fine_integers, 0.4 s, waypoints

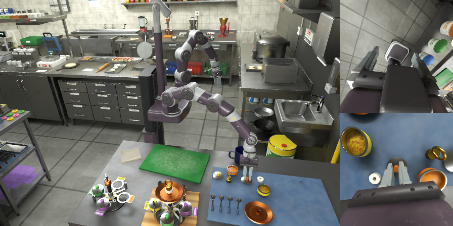R 545 -459 40, 0 -34 -94, -100 1 -1, 17. L 318 387 233, 18 -11 -98, 32 -93 16, 94. Base. Camera 404 -1511 1041, -23 84 -50, 97 24 -5
54517,-45905,3960,20173,-20463,3643,1696,31850,38750,23328,29501,5153,2476,9400,0,0,0

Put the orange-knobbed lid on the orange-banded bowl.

54466,-45882,4740,20179,-20465,3644,0,31856,38748,23324,29506,5153,2495,9400,18,-7,0
